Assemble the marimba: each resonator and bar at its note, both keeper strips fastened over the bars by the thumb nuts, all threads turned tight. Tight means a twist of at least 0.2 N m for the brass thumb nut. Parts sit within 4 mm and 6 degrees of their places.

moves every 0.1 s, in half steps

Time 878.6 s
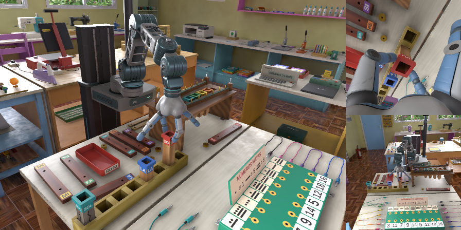C525 R505614448500600500550500414047t500466657i624500638m500533658r376500638e473525508

Rt500502499m500496498
Rt500505498i497500503m500490496r504500504
Rt500509496i494500505m500484493r507500506
Ri493500506m500485494
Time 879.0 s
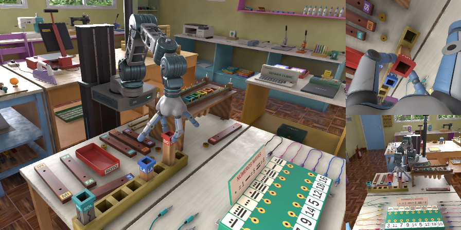C525 R505614448500600500550500414044t500467657i620500641m500530657r381500642e473525508

Rt500510496i493500505m500485494r507500505
Ri493500505r507500505
Ri493500505r507500505
Rt500509497i493500505r507500505
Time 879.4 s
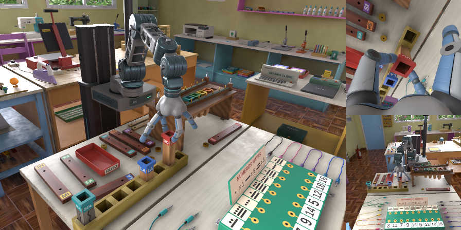C525 R505614448500600500550500414044t500468656i612500647m500531657r388500648e473525508

Ri493500505r507500505
R500494500i493500504r507500504
R500470500i493500504r507500504
R501440503i492500504r506500503
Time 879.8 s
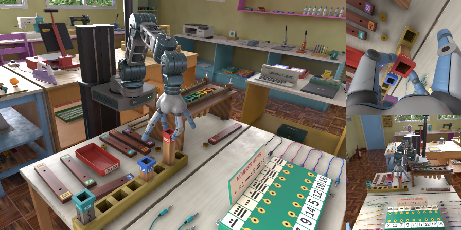C525 R505610448500600500550500414044t500468657i604500653m500531657r397500653e473525509

R504412509i493500504r506500503
R508396517
R517394534
R523400550500498500500
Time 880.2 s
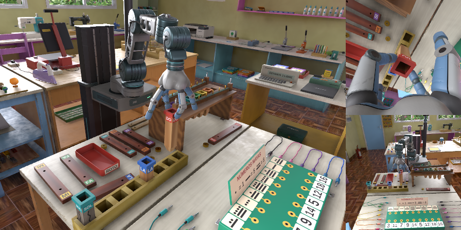C525 R507589453500600500550500414044t500468657i598500656m500531657r401500655e471521515

R529406559
R530408561
R529410563
R530412566502498501500
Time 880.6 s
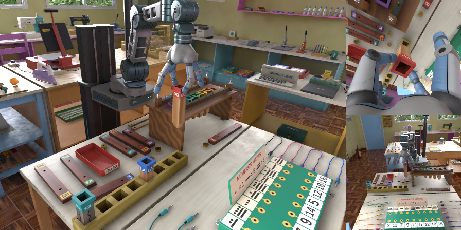C525 R513570466500600499551499414044t500468657i598500656m500531657r401500655e472518524

R535426576
R541442585
R545456594
R545464599500498500500
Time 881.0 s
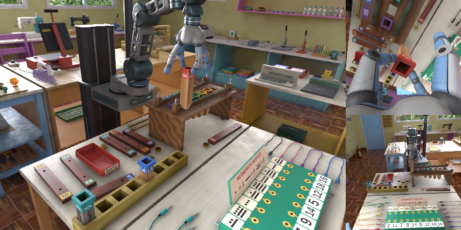C525 R522558484500600499552499414044t500468657i598500656m500531657r401500655e474516533

R546470600
R548474601503498499500
R548478601503498499500
R547480602
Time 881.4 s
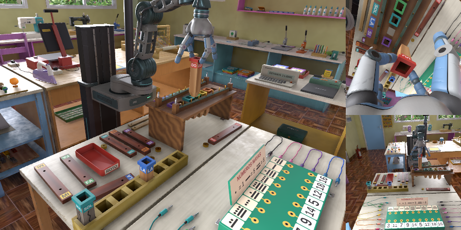C525 R531553505500600500553500415044t500468657i598500656m500531657r401500655e476514544

R547484602500498500500
R549490603
R549494603502496501500
R547498602
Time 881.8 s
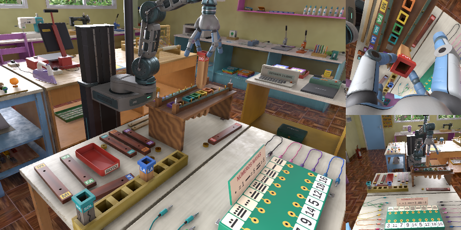C525 R541551527500600500554500416044t500468657i598500656m500531657r401500655e480514553

R547504602e519500531
R547508602501498498500
R548514601
R547520602
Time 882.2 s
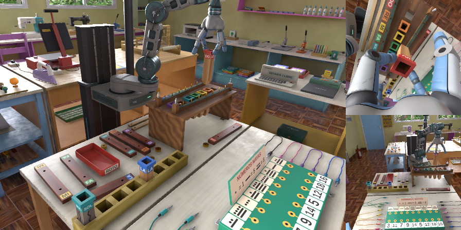C525 R551553549500600500555500417044t500468657i598500656m500531657r401500655e484514560

R547524602500498500500
R546524600
R546526600
R546532597501498498500
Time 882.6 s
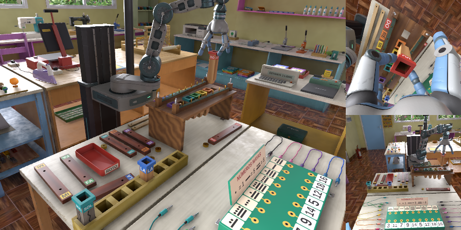C525 R561559571500600499556500417044t500468657i598500656m500531657r402500655e491515568

R537540580
R526544556
R514530527
R505510508
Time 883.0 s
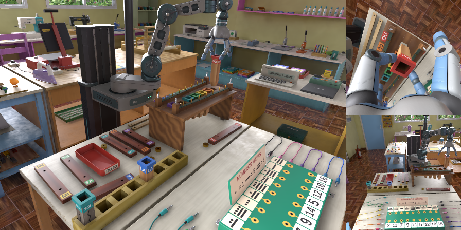C525 R566566581500600499556499417044t500468657i598500656m500531657r402500655e495516574

R498500499
hold
R500500500500498500500
hold
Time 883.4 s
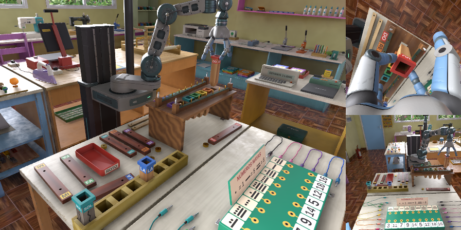C525 R566566581500600500557500418044t500468657i598500656m500531657r402500655e495516574

hold
R499512497
R499528497
R499540497
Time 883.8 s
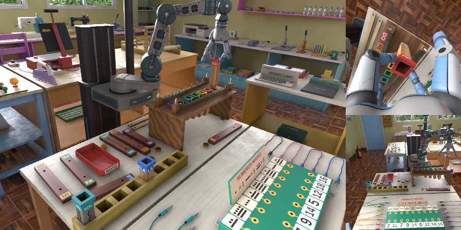C525 R566570580500600500557500418044t500468657i598500656m500531657r402500655e495516573

R501544498
R500546500
R500550500499502502500
R502564501
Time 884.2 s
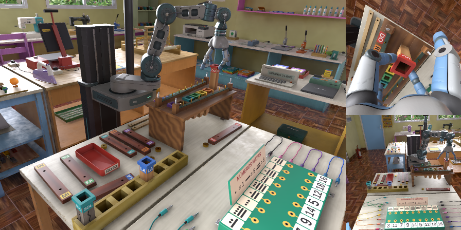C525 R566580580499600500556500417044t500468657i598500656m500531657r402500655e494515573

R503578502499504502500
R503584502498504503500
R501586503498504503500
R500582500498504503500
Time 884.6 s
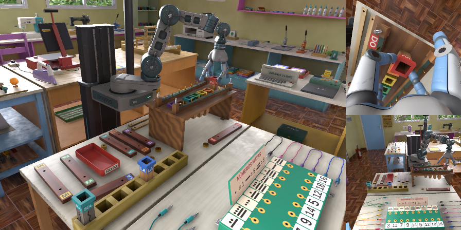C525 R566599581497600498554500416044t500468657i598500656m500531657r402500655e498517574

R498572499
R500552500497502501500
R498534499
R500516500
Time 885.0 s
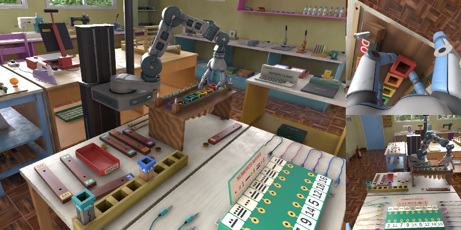C525 R566609581496600497553500415044t500468657i598500656m500531657r402500655e502518575

hold
hold
R499500497500502500500t500507498m500489496r501500500
R500500500t500502499m500496499
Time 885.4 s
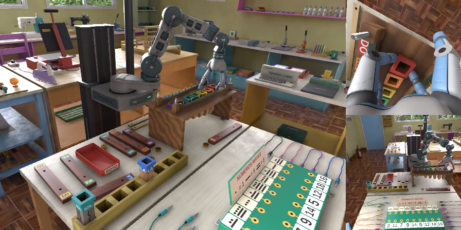C525 R566609581496600497552500415044t500467657i598500656m500531657r402500656e502518575

Rt500499500m500501500r499500500
Rt500497500m500503500r499500500
Rt500496500m500504500
hold
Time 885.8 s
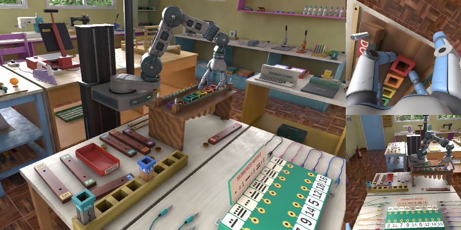C525 R566609581496600497552500415052t500463657i598500656m500534657r401500655e502518575

Rt500499500i503500498m500504500r497500498
Ri515500492r486500492
Ri517500489r485500491
Rt500500501i517500488r486500491
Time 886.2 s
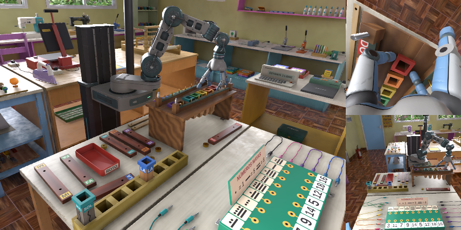C525 R566609581496600497552500415055t500463657i612500648m500537657r389500648e502518575

Rt500499501i513500490m500501500r487500490
Ri509500492r490500492
Rr493500494
Ri503500497r496500496
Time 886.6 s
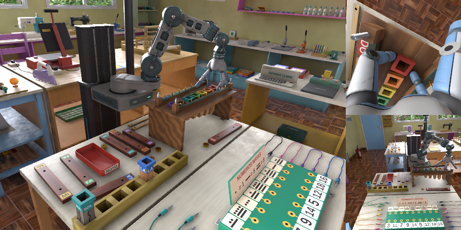C525 R566609581496600497552500415057t500462658i623500640m500538657r378500640e502518575

R497480493t500498500m500502500
R492444483
R483418466
R474412448
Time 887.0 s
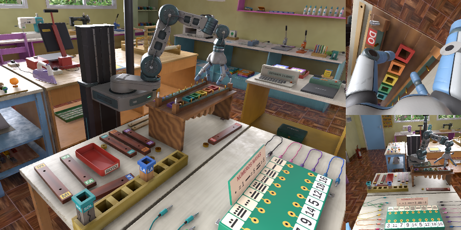C525 R564597576496600497552500415060t500460658i624500639m500540657r376500638e497516573

R464432430
R454460412500500500500
R447484403
R447492401
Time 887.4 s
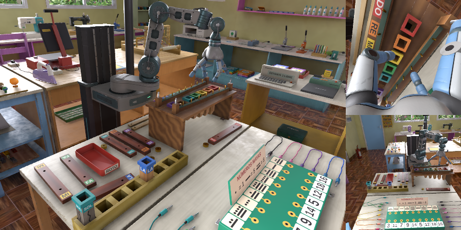C525 R554589558497600497553500415061t500460658i624500639m500540657r376500638e486514565

R449494400500502500500
R448496399
R448496399
R448494402500500500500
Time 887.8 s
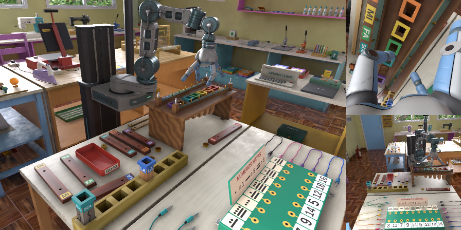C525 R543588536497600498552500415061t500460658i624500639m500540657r376500638e477513558

R448494402
R447494401500502500500
R447496401
R449496400
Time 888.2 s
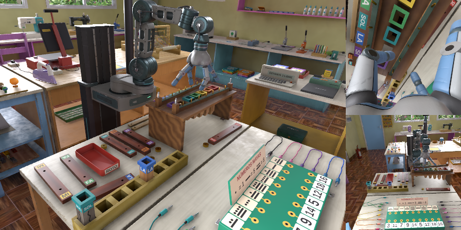C525 R532587515498600498551500414061t500460658i624500639m500540657r376500638e471513551

R449496400500500500500
R448494402
R447494401501502498500
R447496401
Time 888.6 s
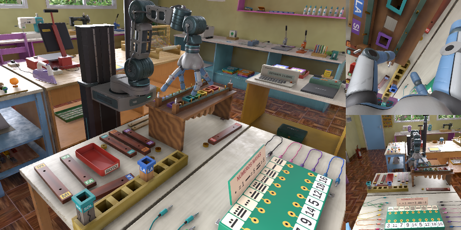C525 R521586494498600500551500414061t500460658i624500639m500540657r376500638e469513543

R447502401
R450510403
R451524405
R453540409
